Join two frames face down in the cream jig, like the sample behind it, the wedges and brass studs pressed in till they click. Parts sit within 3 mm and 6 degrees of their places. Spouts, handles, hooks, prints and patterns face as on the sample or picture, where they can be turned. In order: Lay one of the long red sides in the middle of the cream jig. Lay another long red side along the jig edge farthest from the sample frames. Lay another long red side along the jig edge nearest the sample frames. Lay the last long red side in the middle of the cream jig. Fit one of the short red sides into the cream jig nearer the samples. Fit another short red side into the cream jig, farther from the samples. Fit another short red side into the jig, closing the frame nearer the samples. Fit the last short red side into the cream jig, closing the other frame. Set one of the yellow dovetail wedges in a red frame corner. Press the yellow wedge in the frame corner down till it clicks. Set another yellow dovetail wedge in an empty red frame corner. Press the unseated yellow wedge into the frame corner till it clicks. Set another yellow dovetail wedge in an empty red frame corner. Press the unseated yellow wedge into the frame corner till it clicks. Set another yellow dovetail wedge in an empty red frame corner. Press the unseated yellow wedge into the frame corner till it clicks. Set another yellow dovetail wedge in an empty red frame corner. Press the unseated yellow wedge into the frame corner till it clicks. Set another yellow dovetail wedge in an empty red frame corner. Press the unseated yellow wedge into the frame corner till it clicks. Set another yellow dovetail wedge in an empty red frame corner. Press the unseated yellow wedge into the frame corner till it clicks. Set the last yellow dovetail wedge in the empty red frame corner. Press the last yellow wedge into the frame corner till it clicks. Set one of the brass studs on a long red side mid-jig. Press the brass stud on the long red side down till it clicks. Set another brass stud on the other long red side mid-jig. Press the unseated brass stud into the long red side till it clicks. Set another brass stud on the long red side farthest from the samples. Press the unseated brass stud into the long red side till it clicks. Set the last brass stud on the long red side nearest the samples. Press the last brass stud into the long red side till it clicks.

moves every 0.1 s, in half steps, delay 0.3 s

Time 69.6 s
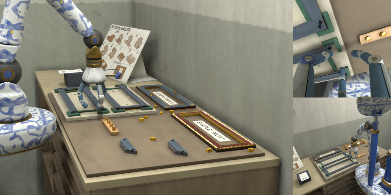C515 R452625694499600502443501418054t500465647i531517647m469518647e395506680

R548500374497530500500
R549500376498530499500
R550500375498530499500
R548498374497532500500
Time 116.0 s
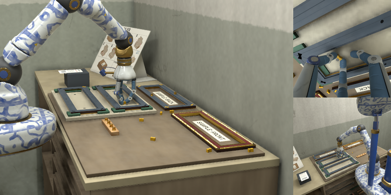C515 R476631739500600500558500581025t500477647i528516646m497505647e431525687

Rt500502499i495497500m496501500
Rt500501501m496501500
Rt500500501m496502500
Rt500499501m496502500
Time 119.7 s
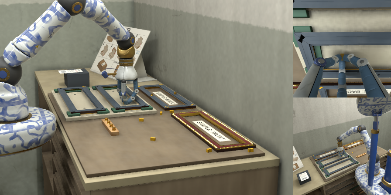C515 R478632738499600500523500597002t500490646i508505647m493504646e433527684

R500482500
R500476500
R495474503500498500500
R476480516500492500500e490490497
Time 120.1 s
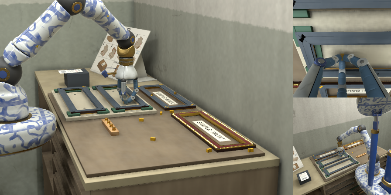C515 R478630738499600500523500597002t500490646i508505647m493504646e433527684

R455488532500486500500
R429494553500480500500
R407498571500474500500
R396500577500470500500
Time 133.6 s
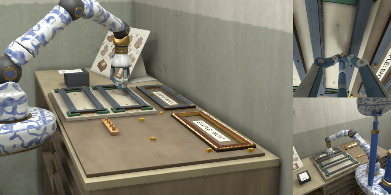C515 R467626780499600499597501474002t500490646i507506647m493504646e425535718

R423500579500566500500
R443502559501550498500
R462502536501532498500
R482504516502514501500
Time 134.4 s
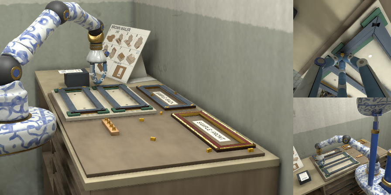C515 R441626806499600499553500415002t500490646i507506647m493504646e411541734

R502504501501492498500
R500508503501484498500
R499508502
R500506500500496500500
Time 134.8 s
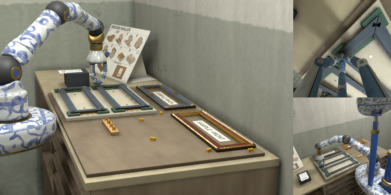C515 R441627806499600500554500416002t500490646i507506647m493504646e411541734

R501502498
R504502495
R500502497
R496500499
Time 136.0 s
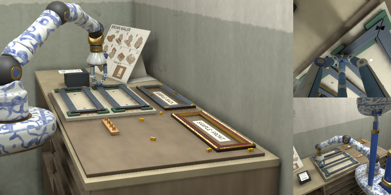C515 R441629806499600500560500420002t500490646i507505646m493504646e412541734

Rt500499499i502501499m499501499
Rt500498499m498501499
Ri502501500m498501500
Rt500498500
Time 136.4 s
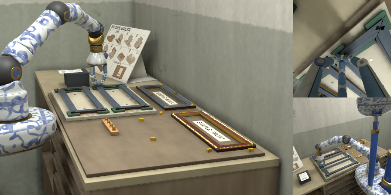C515 R441629806499600500560500420005t500488647i508507647m492505646e412541734

R500498500t500499500
Rt500501500i502501501
Rt500501500i503501500m499501500
Ri502500500m498501500
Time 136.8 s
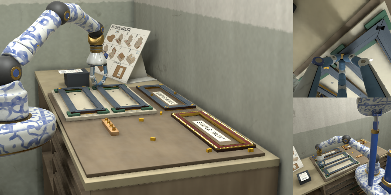C515 R441629806499600500560500420009t500486646i509507646m490506646e412541734

Rt500499500
hold
R503496503t500504500i496497500m503498500
R506492508t500504500
R508492509t500504501i496497500m503498501
R506498505t500504501i496497500m503498501
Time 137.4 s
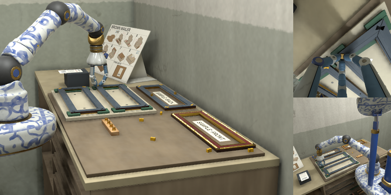C515 R441628806499600500560500420011t500486646i511507646m488507646e412541734

R502506501t500504500i496497500m504498500
R500514500t500505500i496498500m505497500
R500522500t500505498i495497497m505497497
R500532500t500506497i494496496m506497497
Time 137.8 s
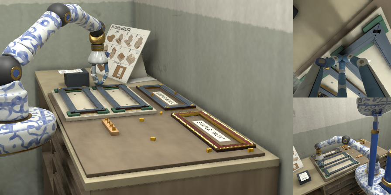C515 R443628808499600500560500420001t500492647i507504647m492504647e412543735

R502536501498500499500t500510495i489493493m510494494
R502536501t500513493i484490490m515491492
Rm515491492
hold
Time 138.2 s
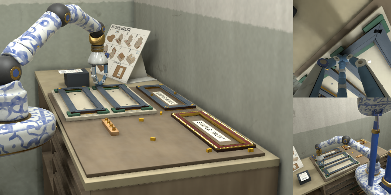C515 R443628807500600501560501420000t500493647i506504647m494504646e412543736

hold
R500514500t500511494i487491491m511493493
R501496498t500501497i497497496m501499497
R501486498t500490499i508504499m490505500
R505480494500502500500t500486500i512507500m487508501
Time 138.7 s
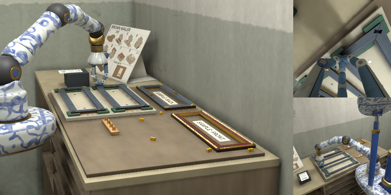C515 R443629808500600501560500420000t500493647i506504647m495503645e412543736

R524486481503508500500
R545494462504516498500
R569498440505526497500e526470457
R587498424507532495500
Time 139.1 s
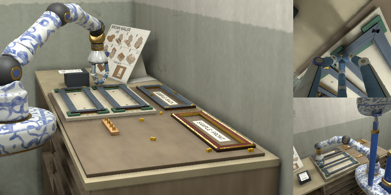C515 R444626807500600500559500419017t500482646i514508646m486508646e412541734

R598498415508536496500
R600498412508536496500
R600500412509536495500
R600500414511536496500
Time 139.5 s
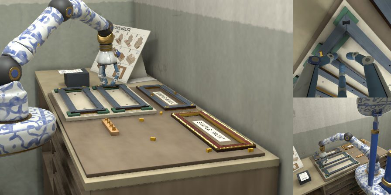C515 R460625793503600504541502409026t500479647i518510647m481511646e418534723

R602500413510538498500
R600500412510538498500
R599500413511536499500
R600500412511536499500
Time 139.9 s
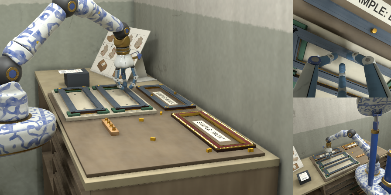C515 R482625774507599511514509401027t500479647i518510647m481511646e425532713

R600502412511536499500e544518454
R600500414511536499500
R600500414513534500500
R600500412513536500500
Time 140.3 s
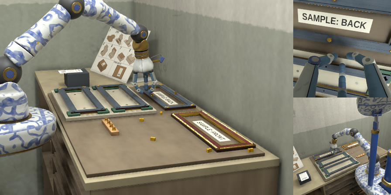C515 R504625755512598516487517402027t500479647i518510647m481511646e433534704

R599500413514536499500
R596500416516534500500
R590500421514530502500
R578500432510526501500
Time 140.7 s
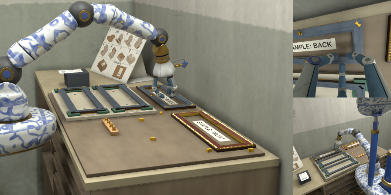C515 R526625736516596521461526412027t500479647i518510647m481511646e444543695

R550500456507518501500
R526500478503510500500
R511500493501504498500
hold
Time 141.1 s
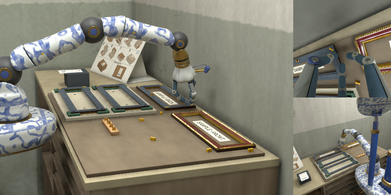C515 R544625720520595526443533425027t500479647i518510647m481511646e452557688

hold
hold
hold
hold
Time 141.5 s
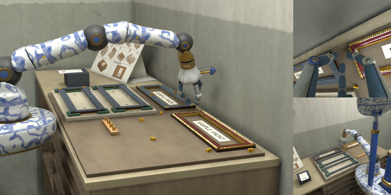C515 R546626719520594527441534427027t500479647i518510647m481511646e453559687

B500497500
B500490500
B500483500
B500477500
B499470499
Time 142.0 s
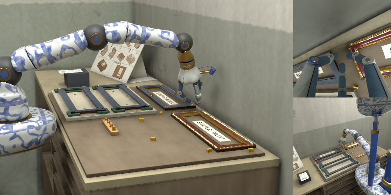C515 R546626718521594527441534427027t500479647i518510647m481511646e454559686

B499464499
B500459500
B500454500
B499450499
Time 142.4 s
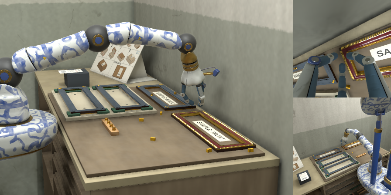C515 R549626707521594526441534427027t500479647i518510647m481511646e457559674

B499446499
B499443500
R500500500 B499441500
B499440499
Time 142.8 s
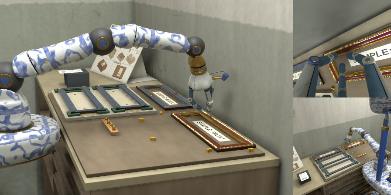C515 R555626687521594527441534427027t500479647i518510647m481511646e463559653

B500438499
B500439499
B499440499
B499441499
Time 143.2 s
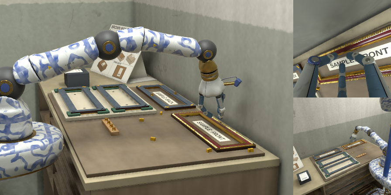C515 R563626661521594527441534427027t500479647i518510647m481511646e471559627

B499444500
B500447500
B500452499
B499456499
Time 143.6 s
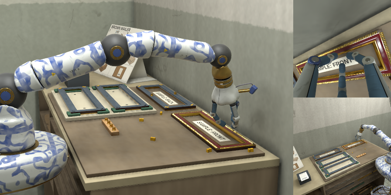C515 R570625636521594527440534427027t500479647i518510647m481511646e478559602

B499462500
B500467500
B500472500
B500479499
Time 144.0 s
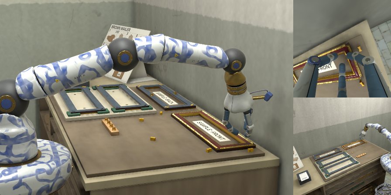C515 R576626616521594527440534427027t500479647i518510647m481511646e484559583

B500486500
B500493500
hold
hold
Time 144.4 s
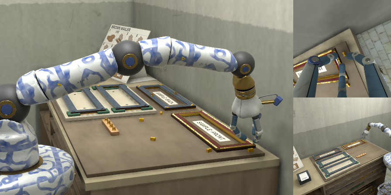C515 R579626605521594527440534427027t500479647i518510647m481511646e487559574

R500502503500502500500t500501500i499500500
R498510514496512502500m501499500
R499520526495522503500
R499522523496518502500
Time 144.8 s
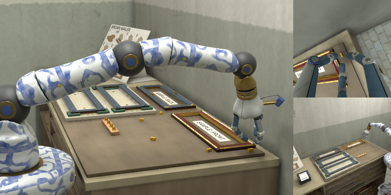C515 R580626604521594526440534427027t500479647i518511647m481511646e487559574

R501520508499508502500
R500512500
hold
hold
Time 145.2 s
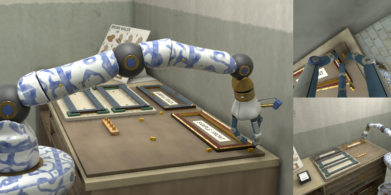C515 R580630608522595521432531434025t500480647i518510647m482510646e487561578

hold
R506502502498502499500
R509508508
R508512506
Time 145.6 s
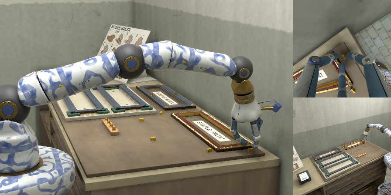C515 R580631608522595521431531434025t500480647i518510647m482510646e487561578

R503516503
R500516500
R500514500
R500508500
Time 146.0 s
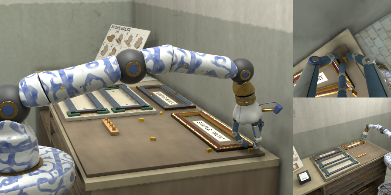C515 R581633609522595520431530435025t500480647i518510647m482510646e488566579

hold
hold
Ri497498501m504498501
hold
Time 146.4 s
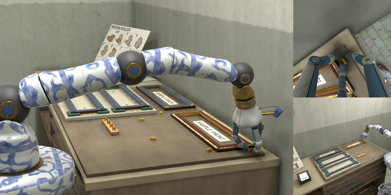C515 R581635609522595521431530435025t500480647i518510647m482510646e488566579

Ri497498501
Ri497498500m504498500
Ri497498500m504498500
Ri496498500m504498500
Ri496498500m504497499
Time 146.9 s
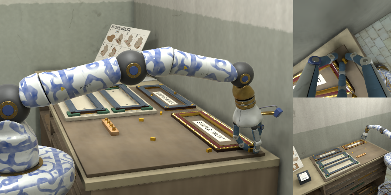C515 R581635609522595521431530435019t500480647i514508648m486508648e488566579

Ri496498500m504497499
Ri495497499
Ri494497498m505498499
Ri493497497m506498498
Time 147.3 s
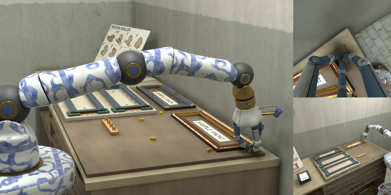C515 R581635609522595521431530435013t500480647i511506648m490505647e488566579

Ri491497496m507499498
R500498500i491498496m509499497
R500488500i490499496m510500496
R498476499i490501496m510501496
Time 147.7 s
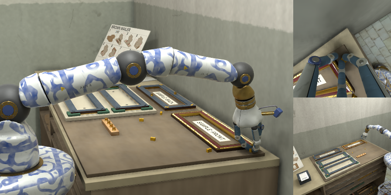C515 R581635609522595521431530435010t500480647i509504648m491504648e488566579

R497464500
R493456502
R475460505500498500500
R451472509500494500500
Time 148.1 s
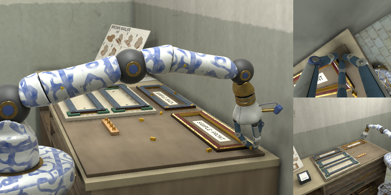C515 R581631609522595521431530435011t500480647i508505648m491505648e487564579

R422484515500492500500
R400494520499490502500
R385498521499490502500
R384502520500488503500
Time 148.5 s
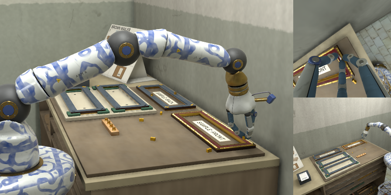C515 R571625611522595522433531432011t500480647i508505648m491505648e480546579

R388508518500488503500
R397518520500490503500
R421530517499492502500
R451540509
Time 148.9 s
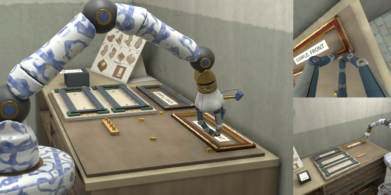C515 R547625616521595523439531427011t500480647i508505648m491505648e465527579

R478540505500498503500
R493532502
R498522499
R498512499
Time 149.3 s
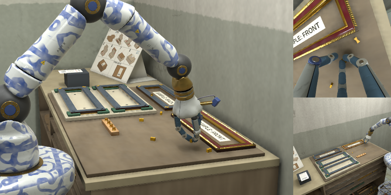C515 R535632618520595524442531425011t500480647i508505648m491505648e461524579

R500506500
hold
hold
Ri495500498m505500498
